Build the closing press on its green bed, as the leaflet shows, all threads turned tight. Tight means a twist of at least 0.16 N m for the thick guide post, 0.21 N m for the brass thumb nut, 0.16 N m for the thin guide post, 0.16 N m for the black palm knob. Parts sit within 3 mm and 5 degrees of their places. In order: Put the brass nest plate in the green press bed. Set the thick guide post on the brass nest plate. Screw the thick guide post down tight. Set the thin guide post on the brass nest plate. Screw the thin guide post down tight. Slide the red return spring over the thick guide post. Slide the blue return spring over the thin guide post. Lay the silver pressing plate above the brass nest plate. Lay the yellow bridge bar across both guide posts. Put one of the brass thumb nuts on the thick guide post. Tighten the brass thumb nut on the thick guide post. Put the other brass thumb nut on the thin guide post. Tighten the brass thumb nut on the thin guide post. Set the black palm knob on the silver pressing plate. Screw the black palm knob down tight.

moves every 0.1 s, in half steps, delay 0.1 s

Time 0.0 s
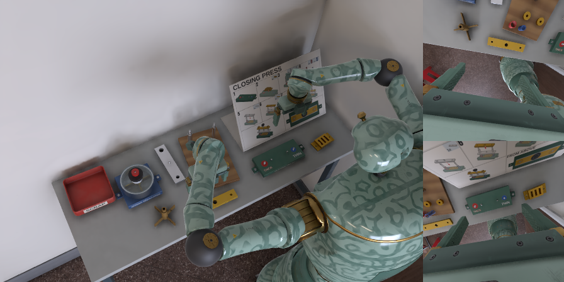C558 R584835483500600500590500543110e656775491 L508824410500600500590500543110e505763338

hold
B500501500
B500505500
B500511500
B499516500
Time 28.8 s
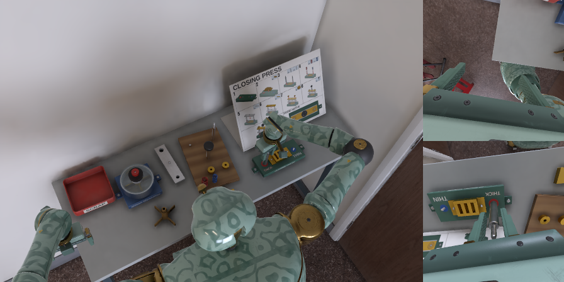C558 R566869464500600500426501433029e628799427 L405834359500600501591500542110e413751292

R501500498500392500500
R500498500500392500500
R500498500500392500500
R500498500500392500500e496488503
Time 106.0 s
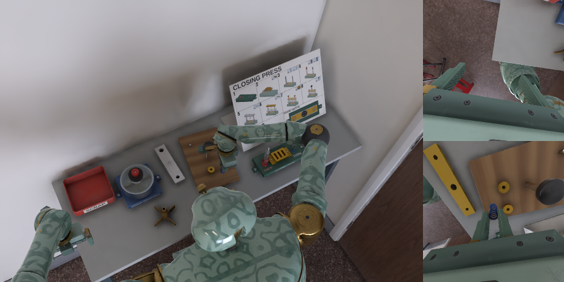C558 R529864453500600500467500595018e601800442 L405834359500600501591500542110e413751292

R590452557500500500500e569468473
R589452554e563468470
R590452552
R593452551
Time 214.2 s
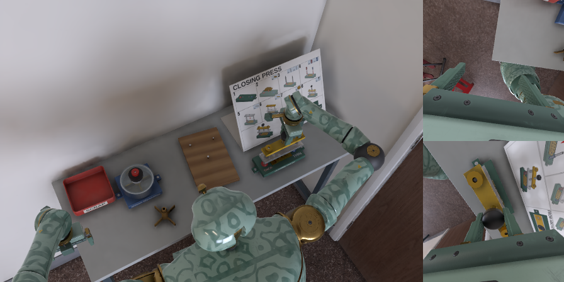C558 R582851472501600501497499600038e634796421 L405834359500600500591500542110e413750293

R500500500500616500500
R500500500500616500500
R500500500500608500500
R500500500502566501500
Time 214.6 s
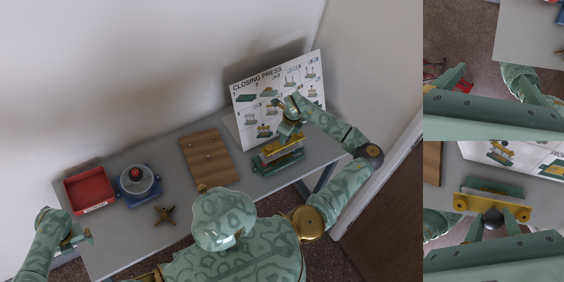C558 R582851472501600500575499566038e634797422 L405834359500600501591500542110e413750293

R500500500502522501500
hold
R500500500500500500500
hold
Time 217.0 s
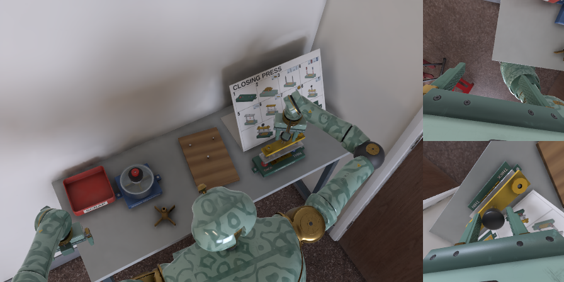C558 R582851473501600500400501499051e634794422 L405834359500600500591500542110e413750293

R500500500500392500500
R500498500500392500500
R501498498500392500500
R501500498500392500500e498490499 Le502500501
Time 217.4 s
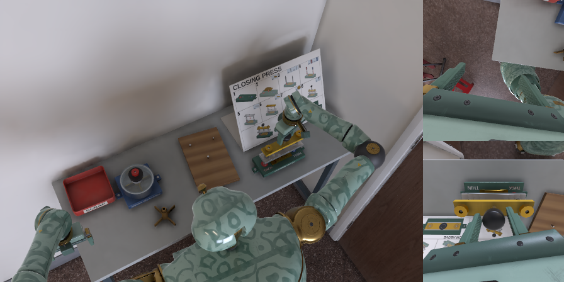C558 R582851472501600500441501419051e634793421 L405834359500600500591500542110e413750293

R500500500500392500500
R500498500500392500500
R500498500500392500500
R501498498500392500500
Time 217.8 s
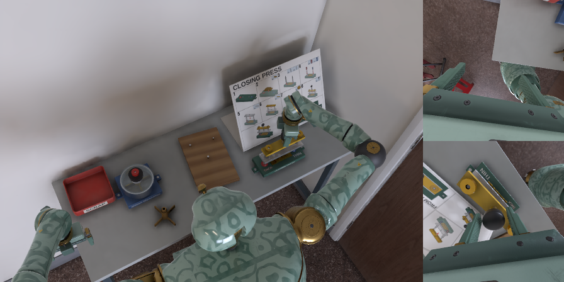C558 R582851472501600500520500402051e633791421 L405834359500600500591500542110e413750293

R500500500500392500500
R500500500501392498500e496490500
R501498498501392498500
R499498497500392500500
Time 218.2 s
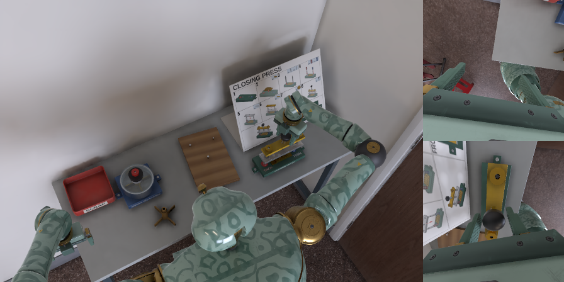C558 R582851473501600501586500448051e633790421 L405834359500600500591500542110e413750293

R500500500498398499500
R500500500500438500500
R500498500500480500500
hold
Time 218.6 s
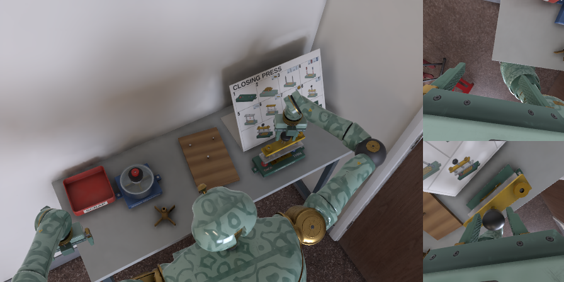C558 R582851472501600500600499503051e633790421 L405834359500600500591500542110e413750293

hold
R501500498500500500460
R501500498500500500460
R500500500500500500460
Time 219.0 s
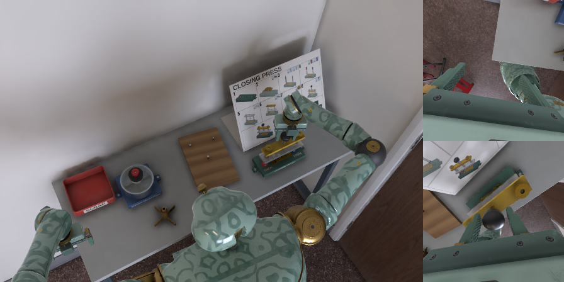C558 R582851472501600500600499505049e633789421 L405834359500600500591500542110e413750293

R500500500500500500490
R500500500500508500490
R500500500500550500490
R501500498500594500500
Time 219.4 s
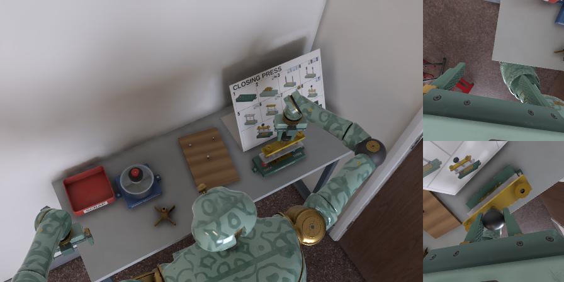C558 R582851472501600500600499503038e633789421 L405834359500600501591500542110e413750293

R501500498502612501500e502502496
R501500498500616500500
R500500500500616500500
R500500500500616500500
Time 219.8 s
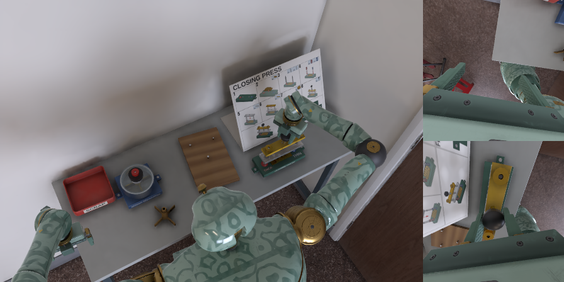C558 R582851472501600500572499431038e633790421 L405834359500600501591500542110e413750293

R500500500500618500500
R500500500502618501500
R501500498502616501500
R501500498500616500500e502502501
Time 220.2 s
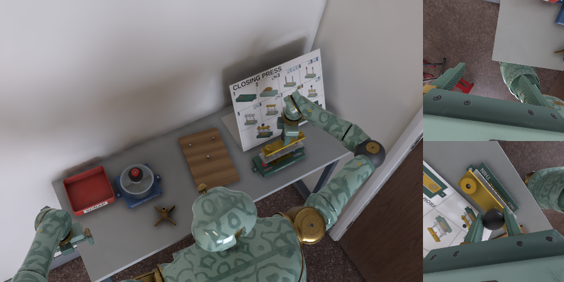C558 R582851472501600500491500400038e633792422 L405834359500600501591500542110e413750293

R500500500500618500500
R500500500500618500500
R500500500500616500500
R500500500500616500500
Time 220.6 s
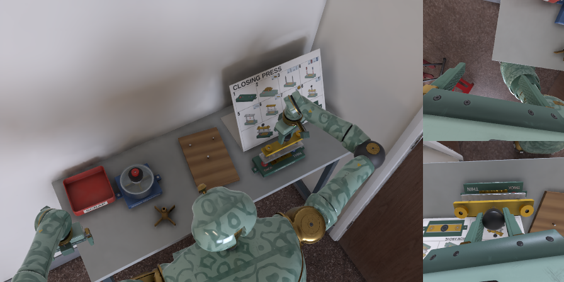C558 R582851472501600500411501454038e633793422 L405834359500600500591500542110e413750293

R500500500500616500500e502502501
R501500498500616500500
R500500500500618500500
R500500500500618500500
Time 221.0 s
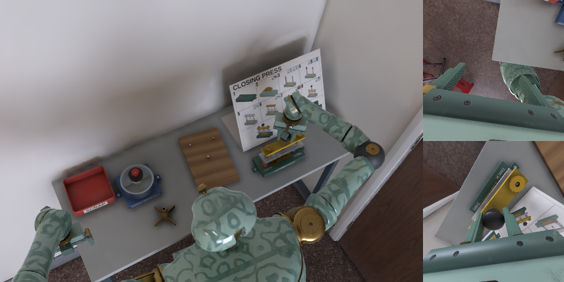C558 R582851472500600500408500540038e634795422 L405834359500600500591500542110e413750293

R500500500500616500500
R500500500500616500500e499500502
R500500500500618500500
R500500500500618500500
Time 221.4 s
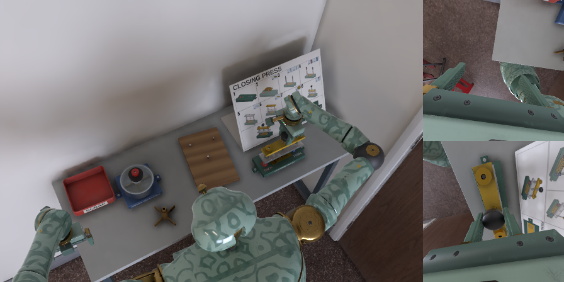C558 R582852472501600500463500593038e634795422 L405834359500600501591500542110e413750293

R500500500500616500500
R500500500500616500500
R500500500500616500500
R501500498500608500500e499498502
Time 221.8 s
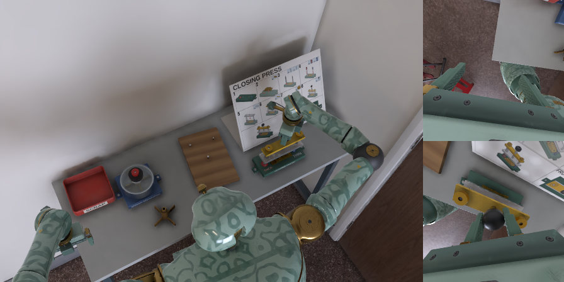C558 R582852472501600500559500581038e634797422 L405834359500600501591500542110e413750293

R501500498500568500500
R500500500500524500500
hold
hold
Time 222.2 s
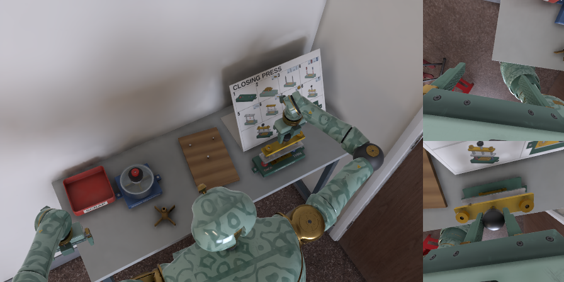C558 R582852472501600500586499551038e634796422 L405834359500600500591500542110e413750293

R501500498500500500513
hold
hold
R500498500
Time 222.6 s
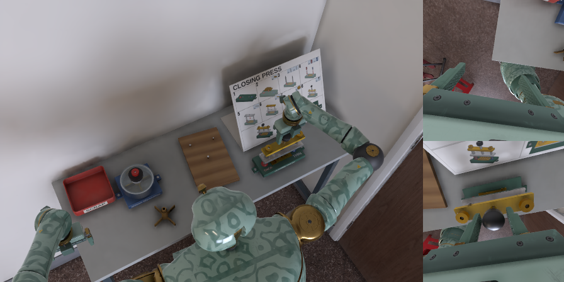C558 R582852472501600500586499551051e634797422 L405834359500600500591500542110e413750293

R500498500500492500500
R500498500500450500500
R500500500500406500500
R501500498500388500500
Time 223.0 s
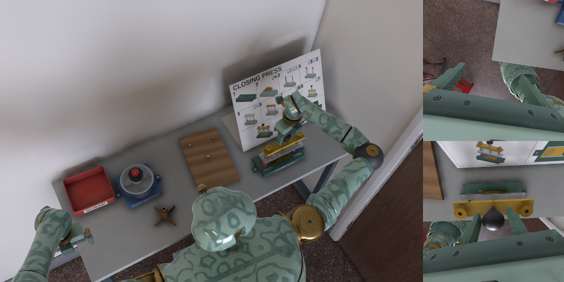C558 R582852472501600500570500571051e634796422 L405834359500600500591500542110e413750293

R501498498500384500500
R500498500500382500500
R500500500500382500500e500490500
R500500500500384500500
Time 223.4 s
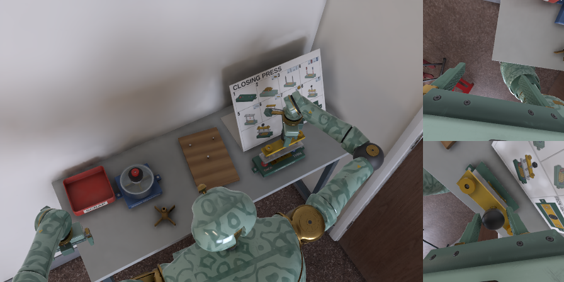C558 R582852472501600500478500597051e634795422 L405834359500600500591500542110e413750293

R500498500500384500500
R501498498500384500500
R501498498500384500500
R501500498500384500500
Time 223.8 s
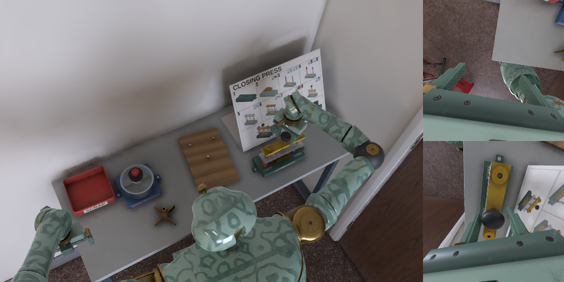C558 R582852472501600500410501544051e634794422 L405834359500600500591500542110e413750293

R500500500500384500500e500490500
R500500500500382500500
R500498500500382500500
R501500498500384500500
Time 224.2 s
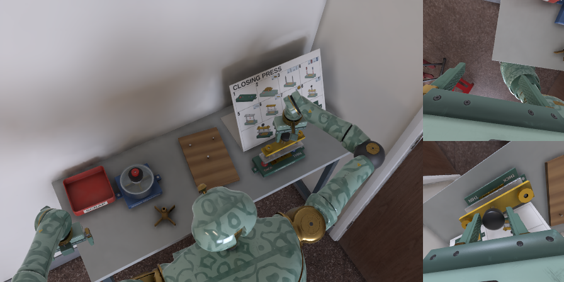C558 R582852472501600500410501457051e633793422 L405834359500600500591500542110e413750293

R500498500500384500500
R500498500500384500500e500490500 Le502500501
R500498500500384500500
R501498498500384500500
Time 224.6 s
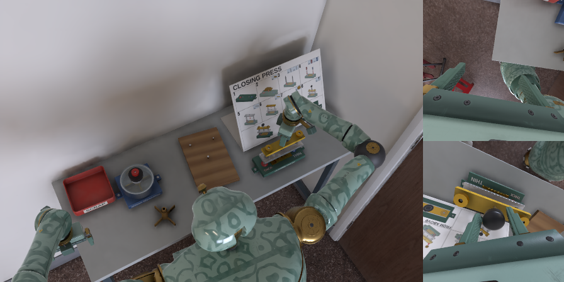C558 R582852473501600500465501406051e633792422 L405834359500600500591500542110e413750293

R499500497500384500500
R500500500500384500500
R500500500498382499500
R500500500498382499500e497488501 Le502500501
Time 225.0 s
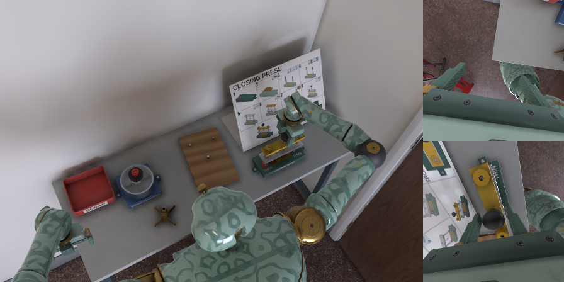C558 R582852472501600500561500420051e633791421 L405834359500600501591500542110e413750293

R500498500500384500500
R501498498500384500500
R501498498500392500500
R500500500500434500500
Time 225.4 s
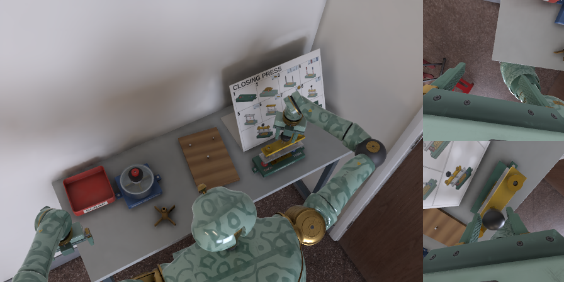C558 R582852472501600500599499485051e633790421 L405834359500600501591500542110e413750293

R500500500500476500500
hold
hold
R501498498500502500460
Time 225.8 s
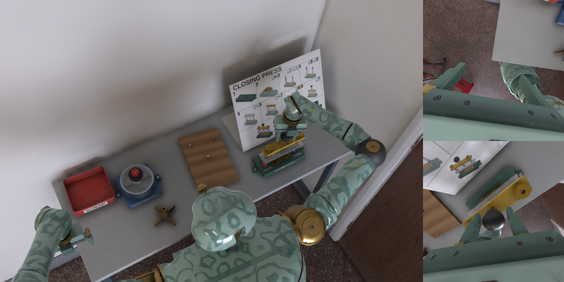C558 R582852472501600500600499506051e633790421 L405834359500600500591500542110e413750293

R501498498500502500460
R500500500500500500460
R500500500500500500490
R500500500500508500490
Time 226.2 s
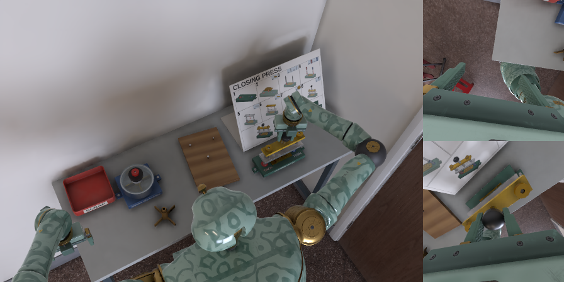C558 R582852472501600500600499505038e633790421 L405834359500600501591500542110e413750293

R500500500500550500490
R500500500500594500500
R501500498500612500500e502502496
R501500498500616500500
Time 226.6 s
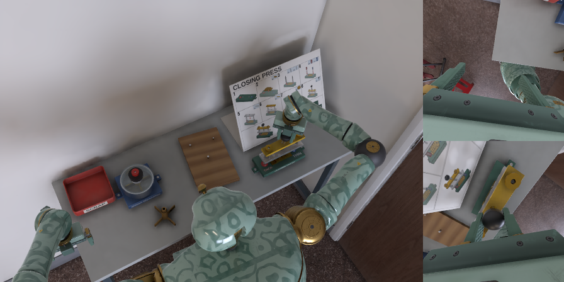C558 R582852472501600500586499448038e633790421 L405834359500600501591500542110e413750293

R500500500500616500500
R500500500500616500500
R501500498502618501500
R501500498502618501500e499502497
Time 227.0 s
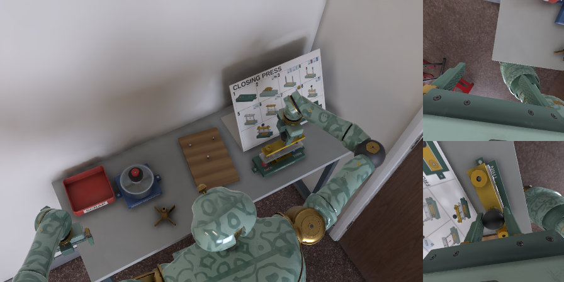C558 R582852472501600500514500401038e633792421 L405834359500600500591500542110e414750293

R500500500500616500500 Le496504498
R500500500500616500500
R501500498500618500500
R501500498500618500500
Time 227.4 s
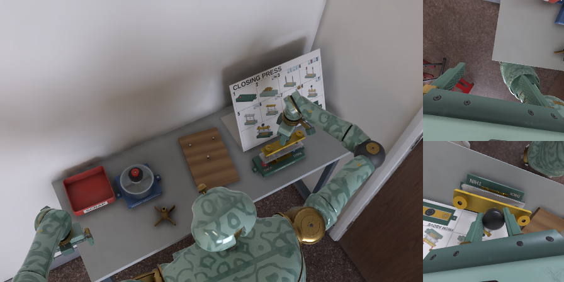C558 R582852472501600500440500420038e633792422 L405834359500600501591500542110e413750293

R501500498500616500500
R500500500500616500500e502498501
R500500500500618500500
R500500500500616500500
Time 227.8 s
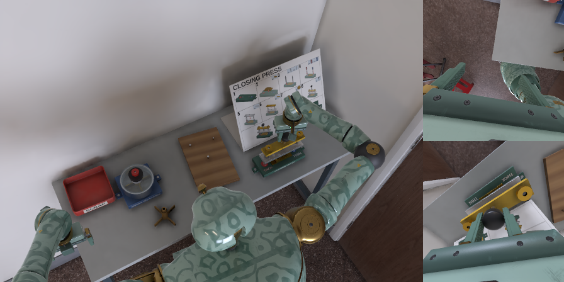C558 R582852472501600500400501497038e634793421 L405834359500600501591500542110e413750293

R501500498500616500500
R501500498501618498500
R500500500500618500500
R500500500500616500500
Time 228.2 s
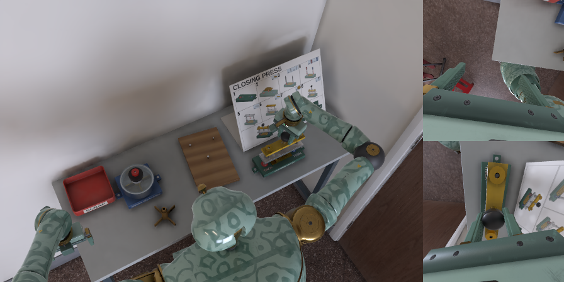C558 R582852472500600500444500583038e634795422 L405834359500600500591500542110e413750293

R500500500500616500500e499500502
R500500500500616500500
R500500500500616500500
R500500500500618500500
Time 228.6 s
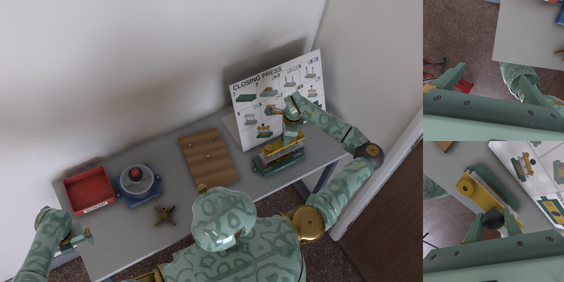C558 R582852472501600500517500598038e634796422 L405834359500600501591500542110e413750293

R500500500500618500500
R500500500500608500500
R500500500500566500500
R500500500500524500500
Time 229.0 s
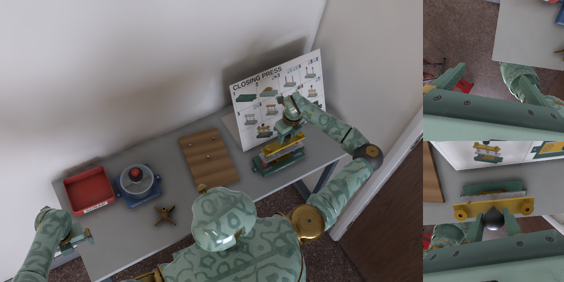C558 R582852472501600500585499552038e634797422 L405834359500600501591500542110e413750293

hold
hold
R501500498500498500513
hold
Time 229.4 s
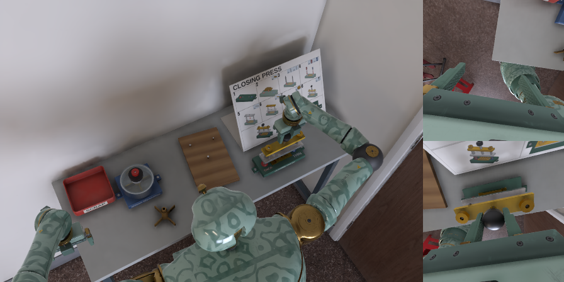C558 R582852472501600500586499551038e634797422 L405834359500600501591500542110e413750293

R500500500500500500500
hold
R500498500500492500500
R501498498500454500500e500492500
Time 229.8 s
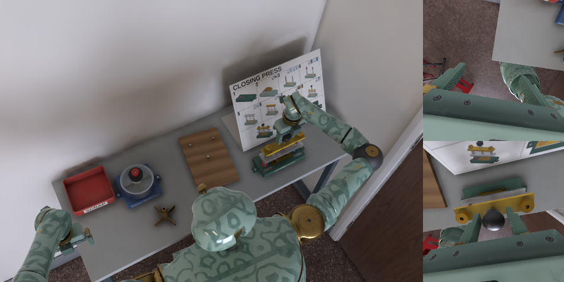C558 R582852472501600500586499552051e634797422 L405834359500600500591500542110e413750293

R501498498500414500500
R499498497500396500500
R500500500500392500500
R500500500500392500500
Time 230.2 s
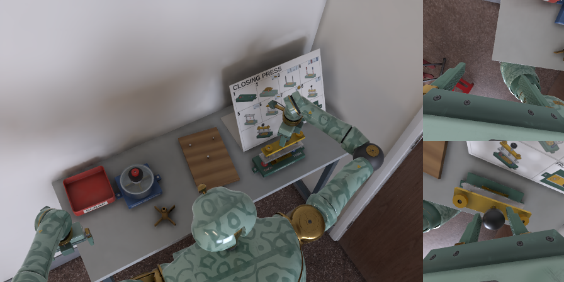C558 R582852472501600500528500596051e634796422 L405834359500600500591500542110e413750293

R501500498500392500500e499490502
R501498498500392500500
R500498500500392500500
R500500500500392500500
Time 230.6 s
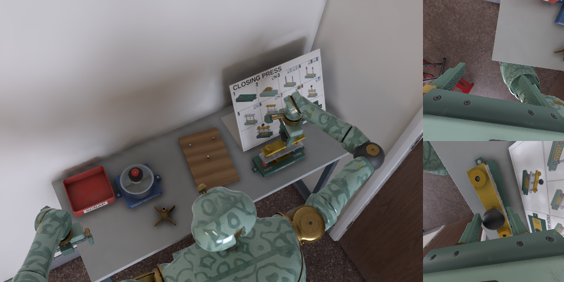C558 R582852472501600500448501586051e634795422 L405834359500600501591500542110e413750293

R500500500500392500500
R501498498500392500500
R501498498500392500500
R500500500500392500500e500490500
